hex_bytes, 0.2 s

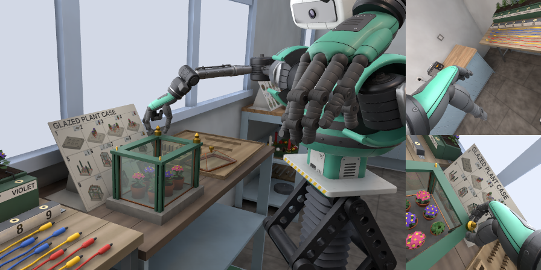R -143 338 1279, 1 100 1, -100 1 -5, 32, tips 14 23 124, 24 70 125, 6 71 125, -10 39 63, -21 39 58. L 151 99 438, 0 100 -1, 82 0 58, 96, tips 15 12 123, 21 -106 124, 4 -106 125, -13 -107 122, -28 -104 102. Base. Camera 550, 1 26 96, 100 -5 0

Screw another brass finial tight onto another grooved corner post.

7F48007F87FB80B3B8A9A8008008008008008008008008008008008007FC7FD811800800800800800800000800800800800800800800800800800800800800800800800800800
